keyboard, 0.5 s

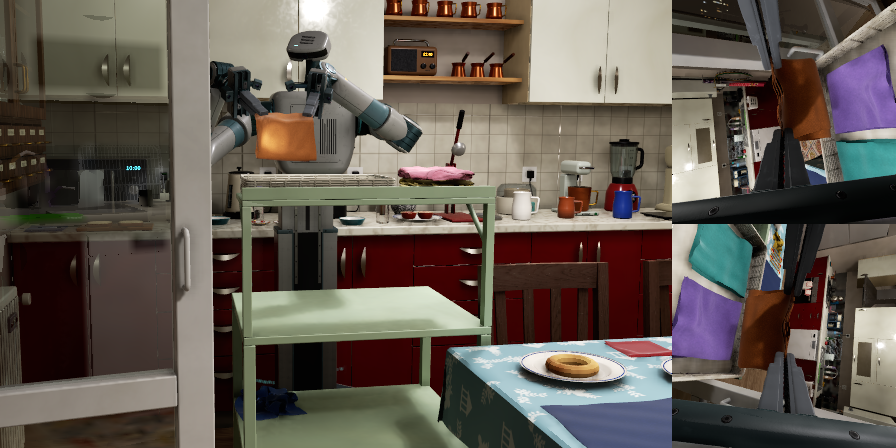R -190 -48 1962, 52 44 -74, 10 -88 -46, 3. L -74 -46 1985, -13 45 -88, -9 88 46, 3. Base. Camera 1301, 0 12 99, 100 -1 0

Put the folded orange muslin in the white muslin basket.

R> d8 f28 s33 x2 L> d8 f27 s32 x3
